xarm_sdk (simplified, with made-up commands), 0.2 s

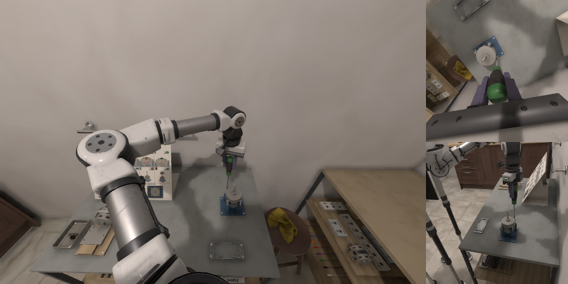R 667 -191 269, 0 0 -100, 52 85 0, 29. Base. Camera 255 -20 707, 79 -19 -58, -23 -97 0
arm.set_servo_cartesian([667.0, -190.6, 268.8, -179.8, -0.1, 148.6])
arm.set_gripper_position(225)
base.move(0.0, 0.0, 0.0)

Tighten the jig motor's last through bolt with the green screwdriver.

arm.set_servo_cartesian([667.2, -189.6, 269.8, -179.8, -0.1, 179.6])
arm.set_gripper_position(0)
base.move(0.1, 0.0, 0.0)
